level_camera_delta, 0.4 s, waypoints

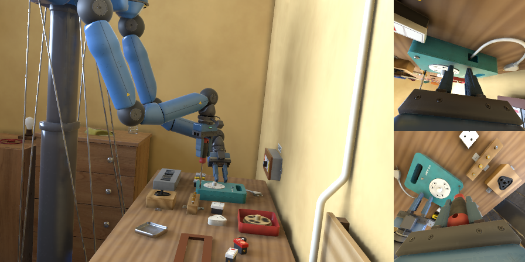R 51 303 1577, -1 100 1, -71 0 -70, 33. L 142 429 1691, 12 70 -70, 99 0 17, 29. Base. Camera 489, 1 14 99, 100 -9 0

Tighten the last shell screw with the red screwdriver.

R501502500500584500467 L499503500500501501501 B500500500
